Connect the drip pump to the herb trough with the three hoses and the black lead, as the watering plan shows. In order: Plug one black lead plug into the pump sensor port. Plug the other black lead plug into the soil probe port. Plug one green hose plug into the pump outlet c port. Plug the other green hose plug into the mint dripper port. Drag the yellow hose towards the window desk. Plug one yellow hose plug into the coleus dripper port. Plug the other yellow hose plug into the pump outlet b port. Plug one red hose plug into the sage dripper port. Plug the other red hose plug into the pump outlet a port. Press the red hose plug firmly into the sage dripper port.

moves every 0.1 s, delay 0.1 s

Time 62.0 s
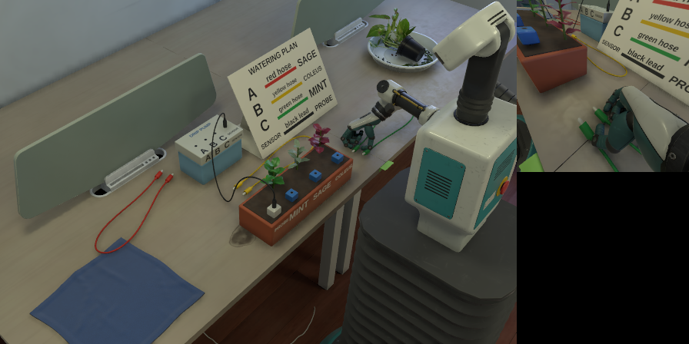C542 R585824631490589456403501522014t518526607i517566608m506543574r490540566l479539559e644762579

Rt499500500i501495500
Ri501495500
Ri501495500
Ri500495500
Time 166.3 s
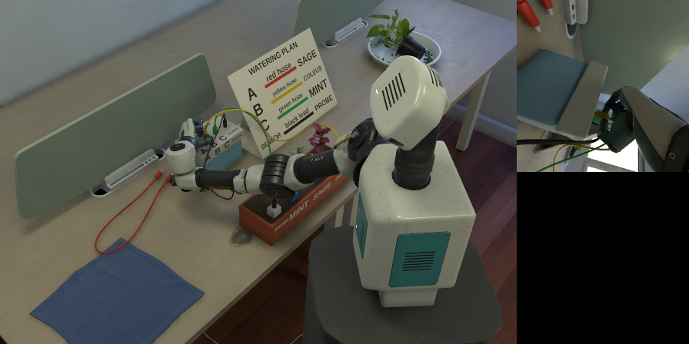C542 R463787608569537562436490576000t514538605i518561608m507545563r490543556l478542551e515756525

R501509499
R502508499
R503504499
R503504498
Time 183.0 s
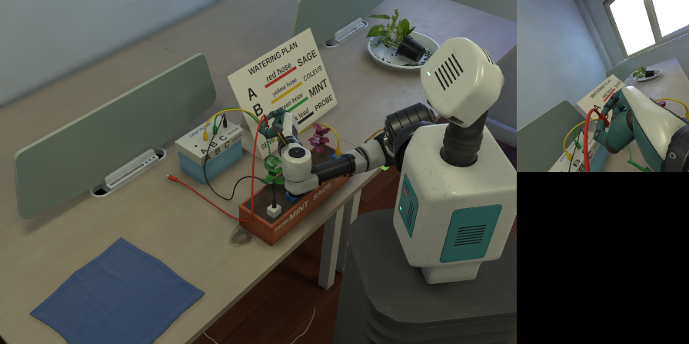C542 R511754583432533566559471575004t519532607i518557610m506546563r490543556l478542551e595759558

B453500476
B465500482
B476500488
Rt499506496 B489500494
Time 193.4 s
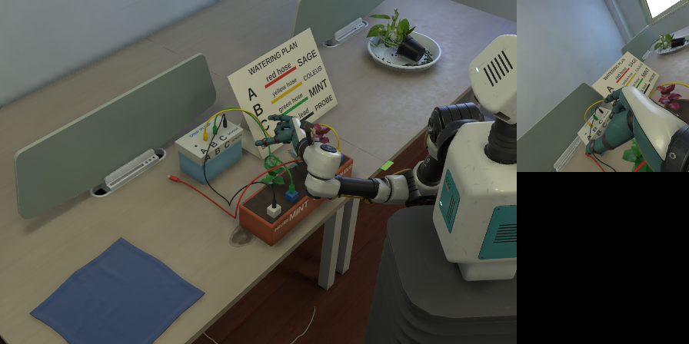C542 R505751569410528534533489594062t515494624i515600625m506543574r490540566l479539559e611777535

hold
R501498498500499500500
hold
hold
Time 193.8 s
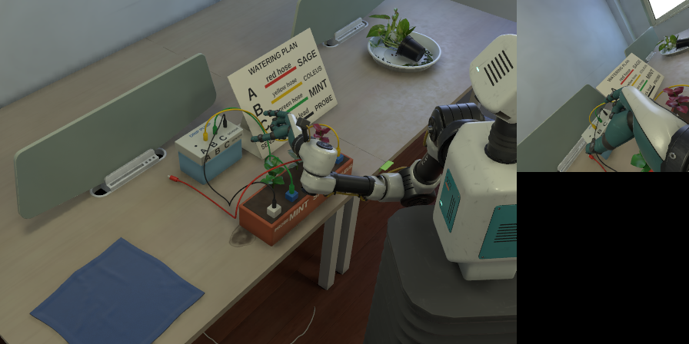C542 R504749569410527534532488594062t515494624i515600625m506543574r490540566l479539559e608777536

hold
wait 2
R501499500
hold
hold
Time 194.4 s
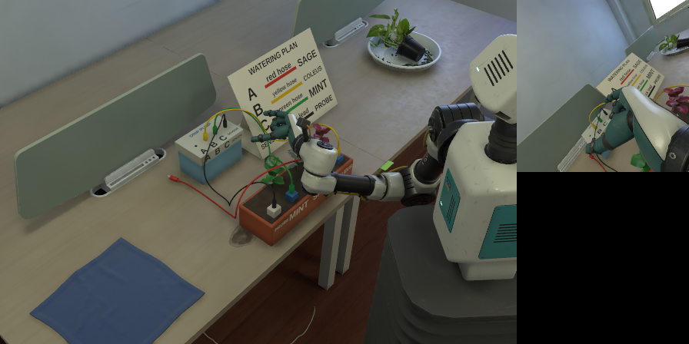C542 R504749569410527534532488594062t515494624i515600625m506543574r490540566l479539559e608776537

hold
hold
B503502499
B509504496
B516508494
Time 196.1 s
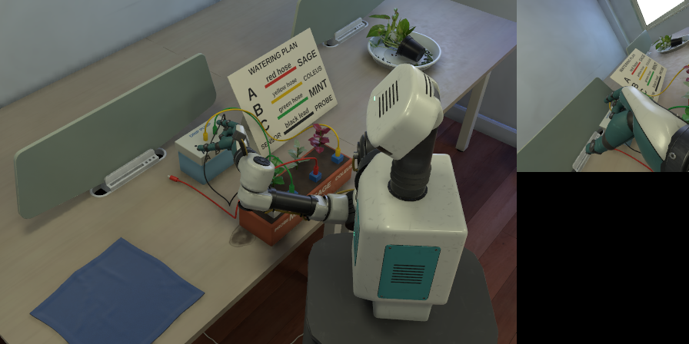C542 R468749560415527546545488589062t515494624i515600625m506543574r490540566l479539559e569776514

B551525480
B549524481
B545522483
B541519484
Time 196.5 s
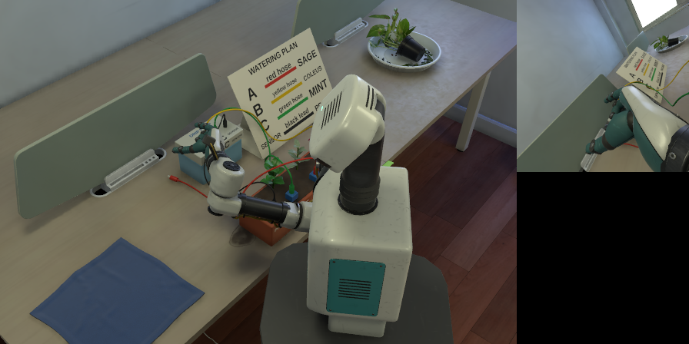C542 R453749557418527551550488586062t515494624i515600625m506543574r490540566l479539559e551776506

B536517486
B530515488
B523512491
B517508494
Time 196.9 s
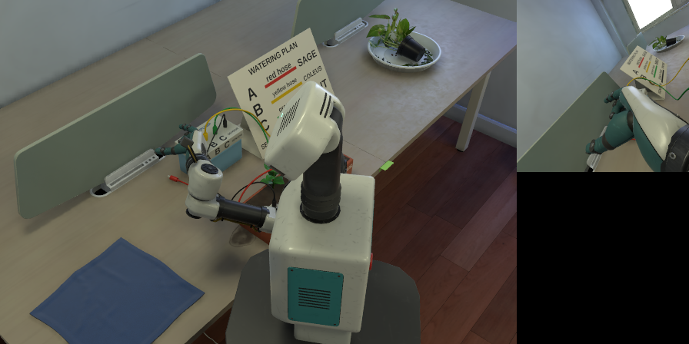C542 R442749556420527554553488584062t515494624i515600625m506543574r490540566l479539559e538776501

B510505496
hold
hold
hold
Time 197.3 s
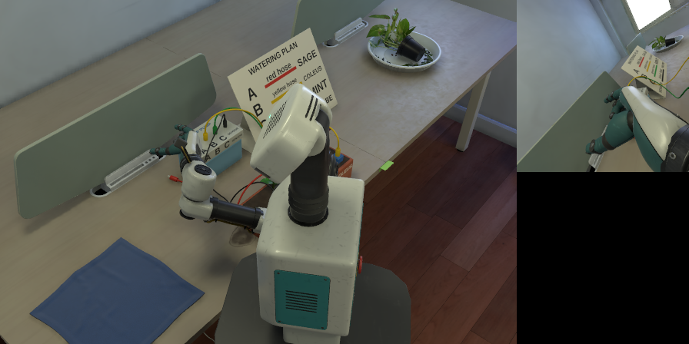C542 R440749556421527555554488583062t515494624i515600625m506543574r490540566l479539559e534776499

hold
hold
R496506503499500496500
R494515509497500492500
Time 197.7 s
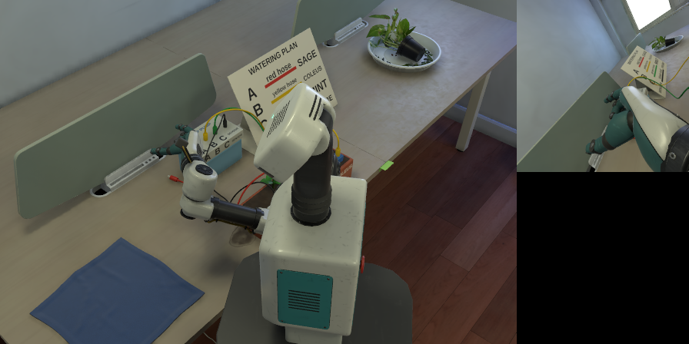C542 R440749556421527555554488583062t515494624i515600625m506543574r490540566l479539559e534776499

R493526516495501487500
R492533518492501484500
R489542515487501482500
R485547511482500481500
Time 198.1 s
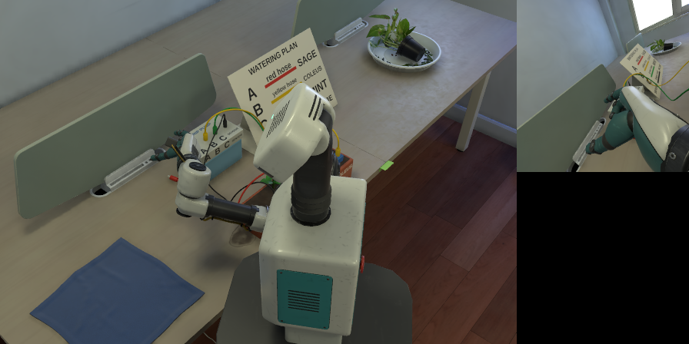C542 R438761562428545552552486584062t515494624i515600625m506543574r490540566l479539559e531776501

R482550506480500481500
R481549505479499482500
R486548509480499481500
R494545516481499480500
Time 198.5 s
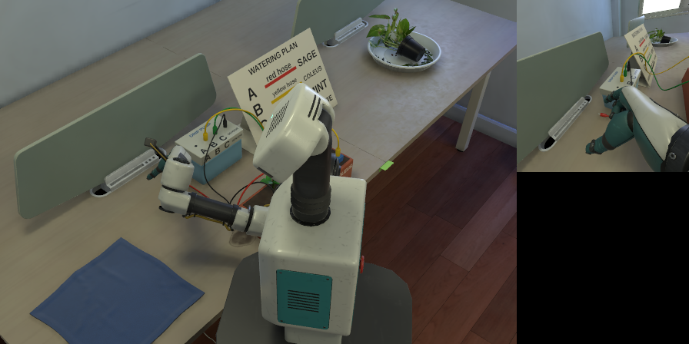C542 R431782565442574536549497587062t515494624i515600625m506543574r490540566l479539559e519776500

R506544527484499479500
R515542536487500480500
R518538535492501484500
R514533528495501489500
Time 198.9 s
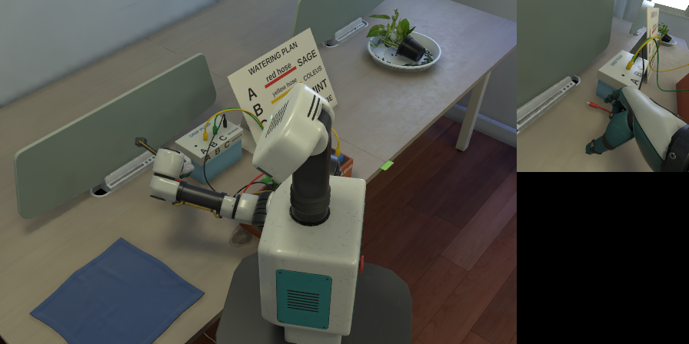C542 R435801576465592518549501587062t515494624i515600625m506543574r490540566l479539559e511771507

R507526516498500493500
R501518507
R499510500
hold
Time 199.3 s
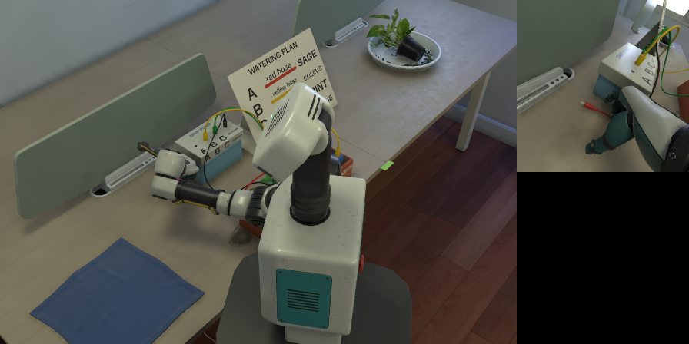C542 R437812582473595515549500587062t515494624i515600625m506543574r490540566l479539559e507768509

hold
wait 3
R501497500
hold
hold
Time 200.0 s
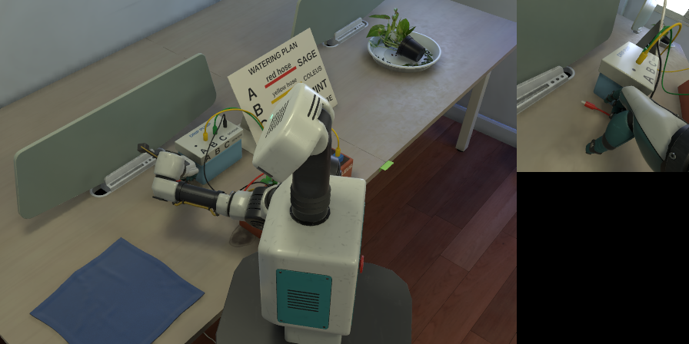C542 R437812582473595515549500587062t515494624i515600625m506543574r490540566l479539559e506769509

R501497499
hold
hold
R494505504500502500500
R488511510500503500500
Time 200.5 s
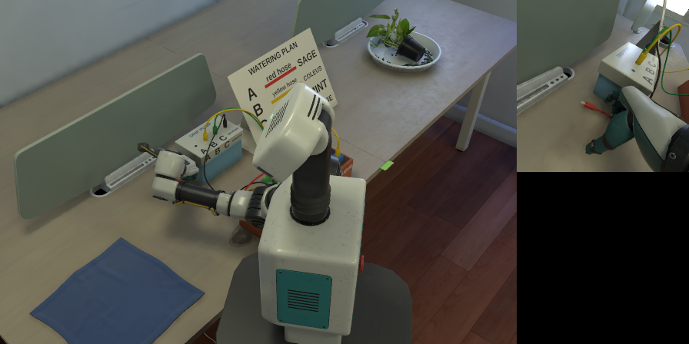C542 R437812582473595515549500587062t515494624i515600625m506543574r490540566l479539559e507769509

R486514510500504500500
R489513507500503500500
R493510503
R497505500
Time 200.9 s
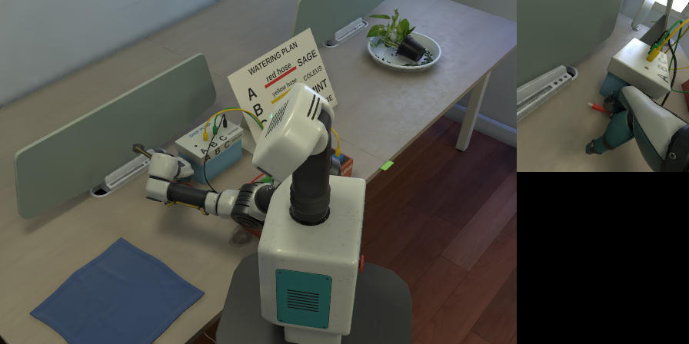C542 R433817586474595516553500585062t515494624i515600625m506543574r490540566l479539559e497765508

R498501495
R496499491
R493498485500499500500
R491498481500498500500
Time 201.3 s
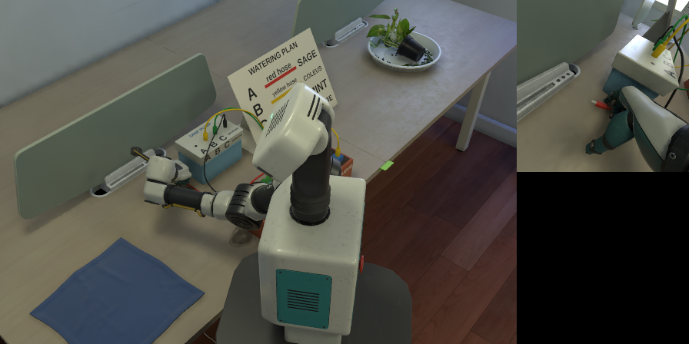C542 R431819585474595516553500585062t515494624i515600625m506543574r490540566l479539559e495765507

R491498478500497500500
R492499479
R496498486500498500500
hold
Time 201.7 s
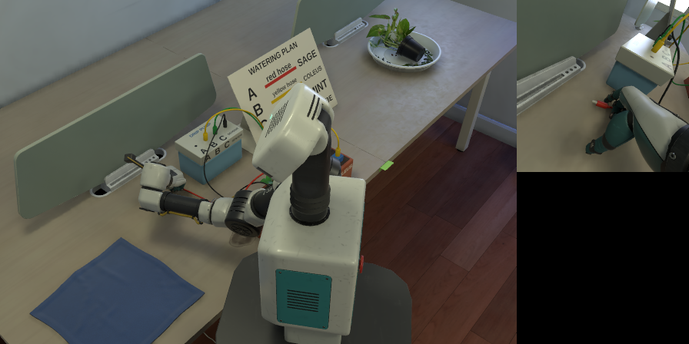C542 R427819578473595515550500586062t515494624i515600625m506543574r490540566l479539559e494767503

R501498498
hold
hold
hold
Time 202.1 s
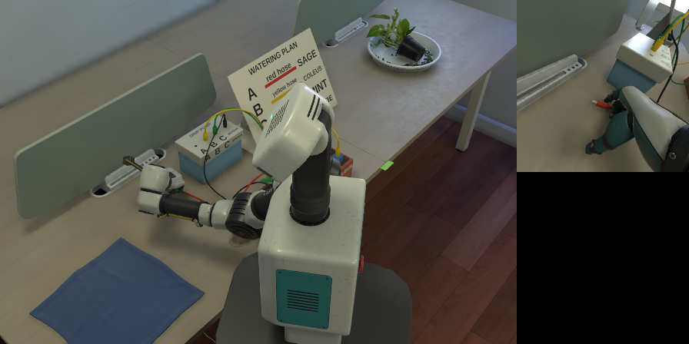C542 R427819576473595515550500587062t515494624i515600625m506543574r490540566l479539559e495768502

R502498501t500503500i500495500
R503498504t500510498i500487495
R504497505t500512495i500488494
R504497504500499500500t500511490i501486484
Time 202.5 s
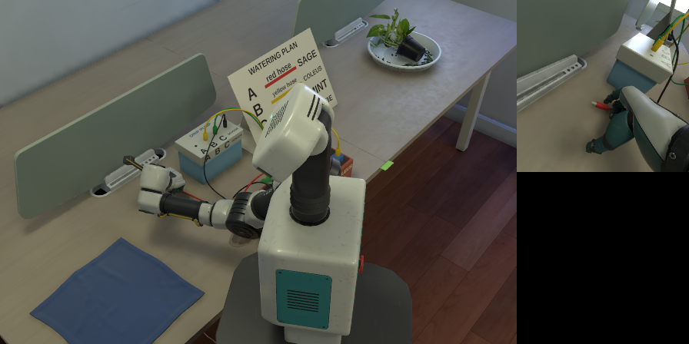C542 R427819577473595515550500587055t515499624i515593625m506543574r490540566l479539559e495768502

R504497503t500512484i501488486
R504498503t500511487i501490490
R503498504501499500500t501513492i501490497
R503498504t501510497i501495500
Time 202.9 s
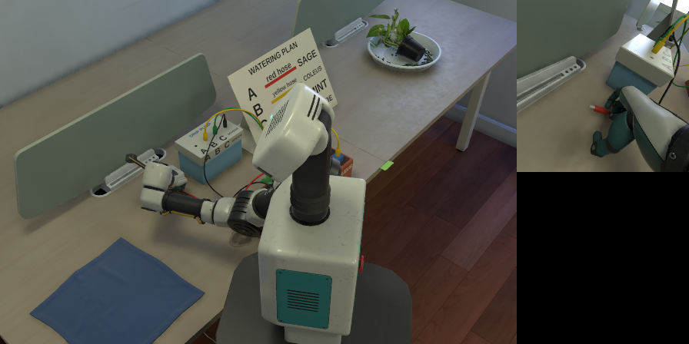C542 R428819579473595515549500587030t516515609i516576608m506543574r490540566l479539559e496767504

R503498503t501504499i501495500
R503498503500499500500
R503498503t500499500
R504498503t500501500
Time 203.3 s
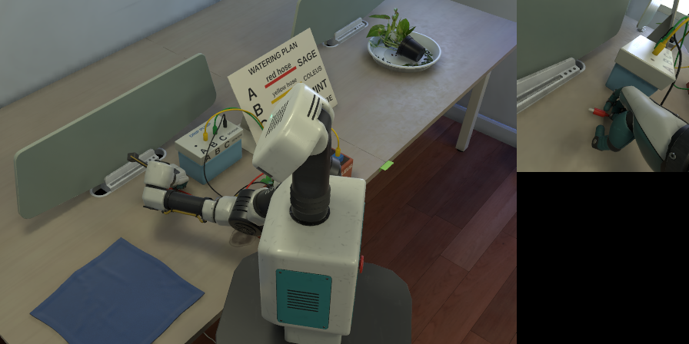C542 R429819581473595515548500588018t517523607i517569608m506543574r490540566l479539559e497767505

R504499503t500503500
R503499503500499500500t500502499i500496499m500500499
R502501503t500502500i499500500m499500500
R501502502i500501500
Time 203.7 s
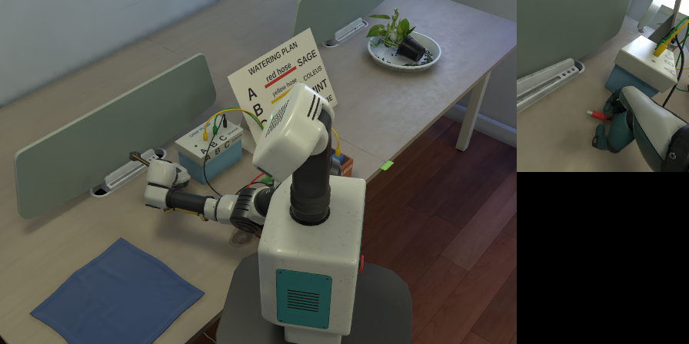C542 R430820582473595514547500588016t517525606i517568608m506543574r490540566l479539559e497767506

R501503502500499500500i500502500m500500501
R501503502
R502503503
R501503503
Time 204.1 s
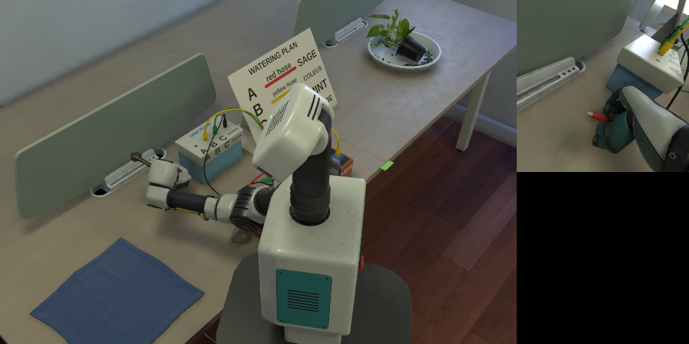C542 R431821583473595514546500589015t517526607i517568608m506543574r490540566l479539559e497767506

R501504503
R501505502
R501504501
R502502500
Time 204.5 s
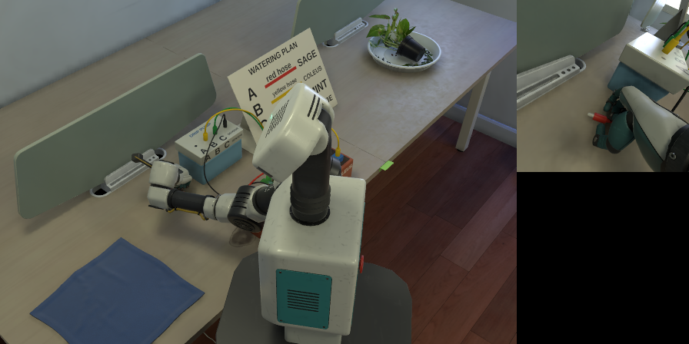C542 R431824585473595514546500589015t517526607i517568607m506543574r490540566l479539559e496766506

hold
hold
R501500500
Rt500499500
hold
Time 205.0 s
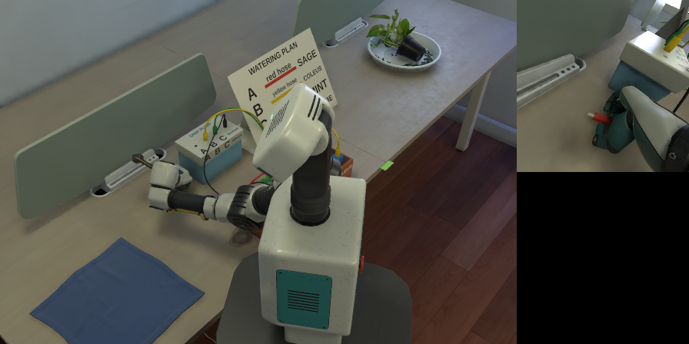C542 R431824585473595514546500589015t517526606i517568607m506543574r490540566l479539559e496766506

hold
Rt500504500i500495500
hold
hold
Rt500503501i501495501
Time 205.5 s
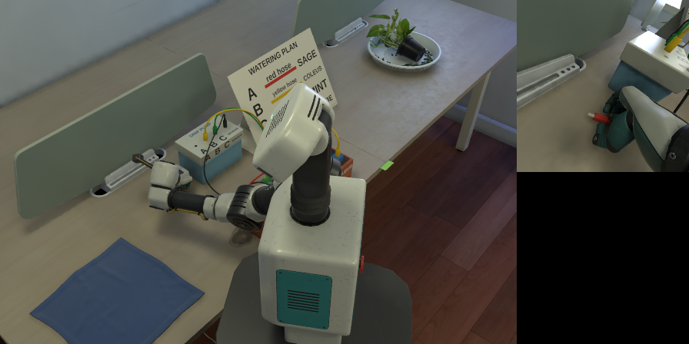C542 R431825585473595514546500589011t518528606i518564607m506543574r490540566l479539559e495765507

hold
Rt500498501i501495500
Ri500495500
Rt499496500i500495500
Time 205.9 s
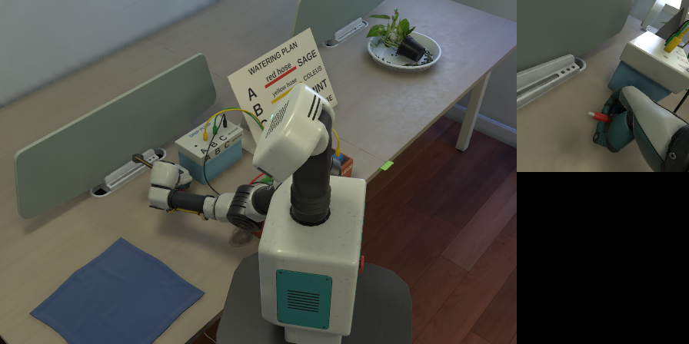C542 R431825586473595514546500589007t518530606i519559608m506543574r490540566l479539559e495765507

Ri500495500
Ri501495500
Ri501495500
Rt501505499i501496497m500500499r500500499
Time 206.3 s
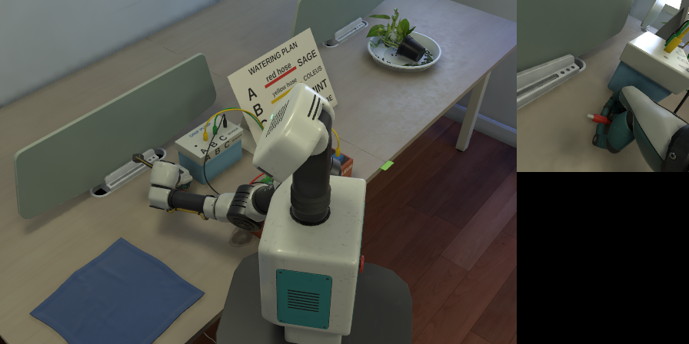C542 R431824586473595514546500589007t517527606i519554608m506543574r490540566l479539559e495765507

Rt501511496i501493494m500500497r500500497l500500498
Rt501515495i502490492
R501494498t501511495i503488492m500500497r500500497l501500497
R501484499t500509495m500500497r500500497
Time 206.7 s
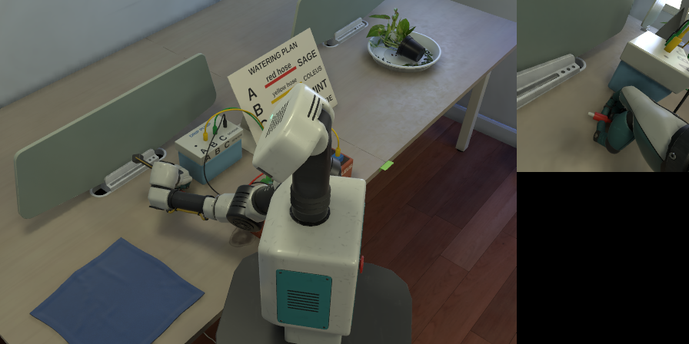C542 R431825585473595514546500589002t518532606i519555608m506543572r490540563l479539557e495765506

R500470499t500507496i502489493m500500497r500500497l501501498
R499458499501499499500t499502498i502492496m500500497r500500497l500500498
R497457494501494494500t499500498i500493496m500500497r500500497l500500498
R495465487501488487500t500501497i498491494m500500497l500500498
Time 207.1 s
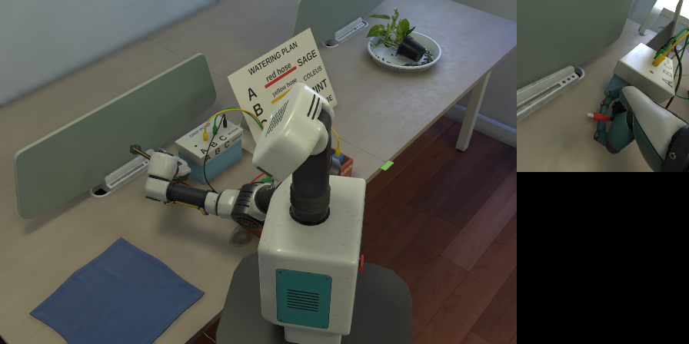C542 R431813585474595514545499589002t518532606i522556609m506543568r490540560l479539555e498766508

R494478482501484482500t500504497i500490494m500500497r500501498l500501498
R494488482502483480500t500503498i502492495m500500497r500501498l500501498
R495494487503483479500t499501499i501493497
R496496490504482479500i501493496m500501498r499501499l500501499
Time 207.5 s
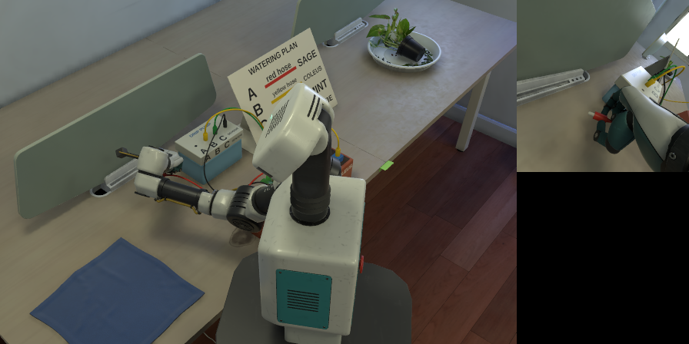C542 R429806579494599513524489597003t518532606i519556608m506544564r491541557l479540552e495766506

R498493494504483480500l500501499
R501492497505483479500m500501499r499501499
R503489502505484479500
R505487505505484479500
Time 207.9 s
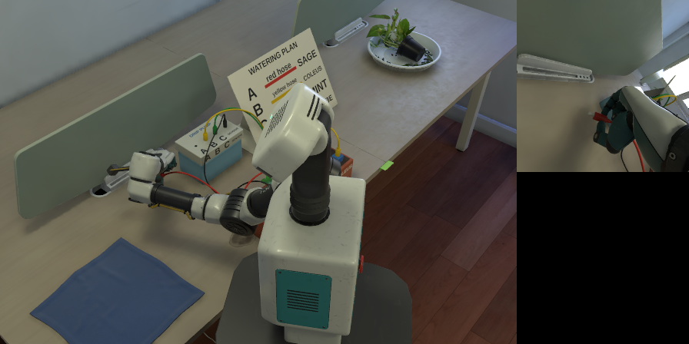C542 R429804578519596520496480598004t518531606i519555608m506545563r490541556l478541551e491765503

R508483509506485478500r500502499
R511481512506486478500
R514479515506487477500
R517476518507488477500
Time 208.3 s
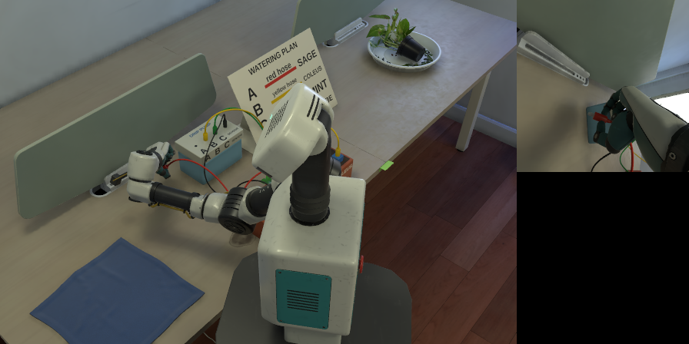C542 R433798583541585533470478593004t518531606i519555608m506545563r490543556l478541551e490765503

R520474519508489476500
R523472521508490476500
R525471522508491476500
R528471523508492476500
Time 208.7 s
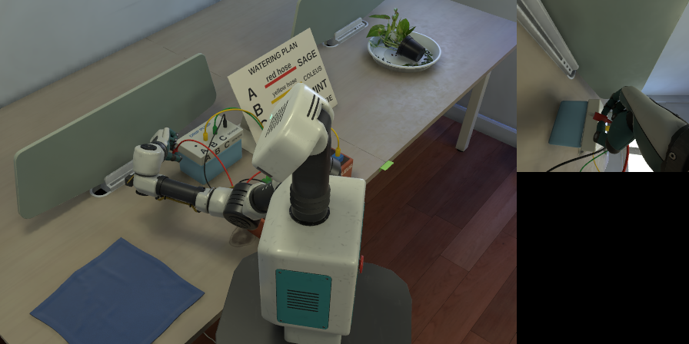C542 R442787591560564548451483585004t518531606i519555608m506545563r490543556l478541551e493764507

R527475520508493477500
R525480517507495479500
R521490513506496483500
R516501509505497487500
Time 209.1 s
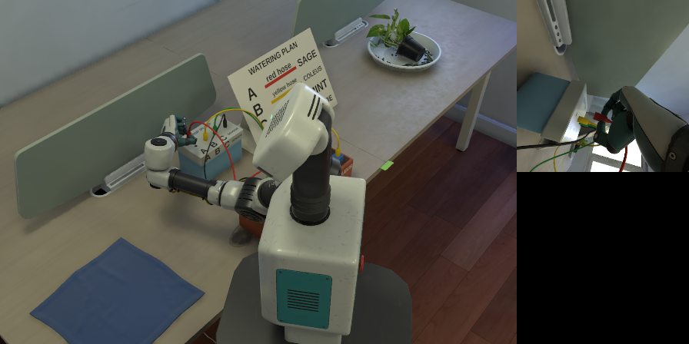C542 R452778600571539559439491579004t518531606i519555608m506545563r490543556l478541551e500764512

R511509504503498492500
R506510501501499496500
R503506499
R501502499
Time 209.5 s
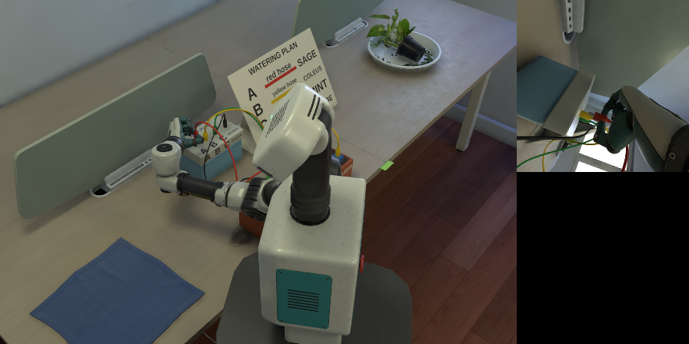C542 R456781602573530562437495577004t518531606i519555608m506545563r490543556l478541551e504765513

hold
hold
hold
hold
R498502499498500502500
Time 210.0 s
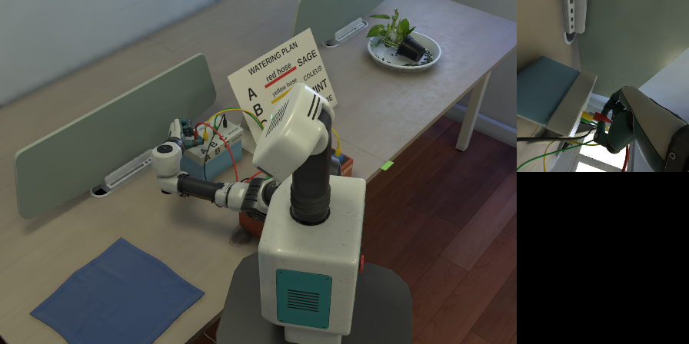C542 R456781602573530562437495577004t518531606i519555608m506545563r490543556l478541551e504765513

R496506500496500503500
R497506500496500502500
R499504499
R501504499
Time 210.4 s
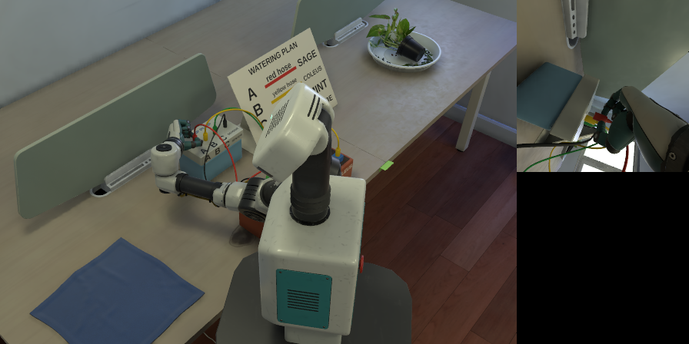C542 R455784603572534560437497577004t518531606i519555608m506545563r490543556l478541551e503765513

R501504499
hold
Rt500504498i502492496
Rt500505497i502491495
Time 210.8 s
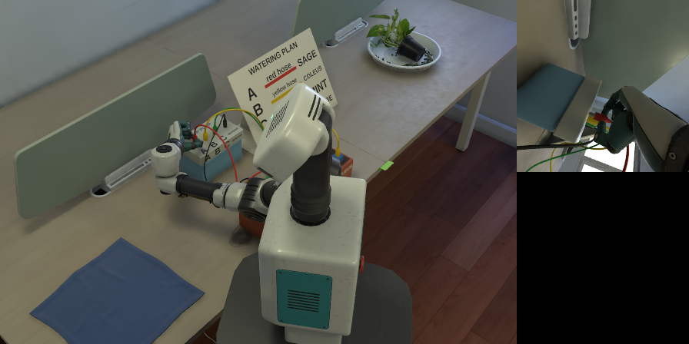C542 R455785603572534560437497577004t517531606i519556608m506545563r490543556l478541551e502765513

Rt500506496i502490494
Rt501507496i502488493
Rt501507495i502486491
Rt501507495i503485491
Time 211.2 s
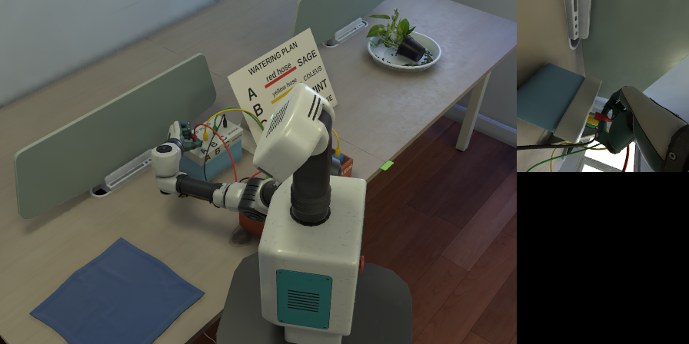C542 R455785603572534560437497577003t517533606i518556608m506545563r490543556l478541551e502765513

R501497498
R501494498501500500500i502486491
R501494498506500499500
R501496498510500498500t500503497i501490494
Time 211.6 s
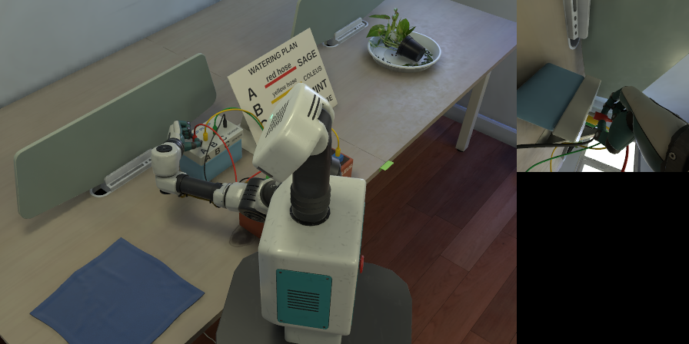C542 R455784602572534561437496577002t517533606i519556608m506545563r490543556l478541551e503765513

R501500497509500498500t500499498i501493496
R501501498i502492496
R501502499
R501503499i501493496
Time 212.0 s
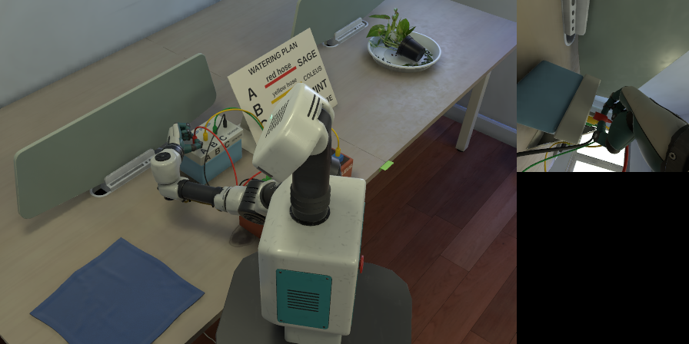C542 R455785602573527563437490577004t518531605i520556608m506545563r490543556l478541551e502765511

R501503498t499503499i500493496
Rt500504498i500492495
Rt501505498i501490495
Rt502506497i503489493
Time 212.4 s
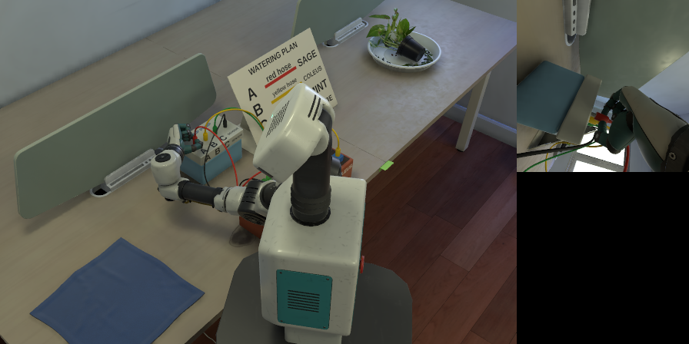C542 R455785602573527563437490577003t516532605i519556608m506545563r490543556l478541551e502765511

Rt502507496i503487492
Rt502508495i503485490
R501499499i503485491
R501496499i503486491
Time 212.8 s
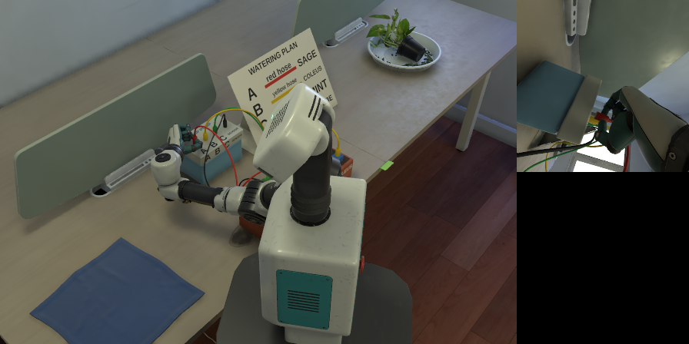C542 R455785602573527563437490577002t516533606i519556608m506545563r490543556l478541551e502765511

R501495499t502507496
R502495500
Rt500503497i502489493
Rt499499499i501493496
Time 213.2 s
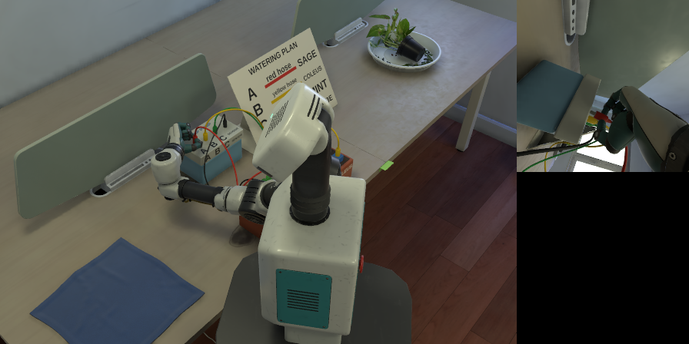C542 R455784602573527563437490577002t518533606i519556609m506545563r490543556l478541551e503766511

Ri501492496
Ri502492495
hold
hold
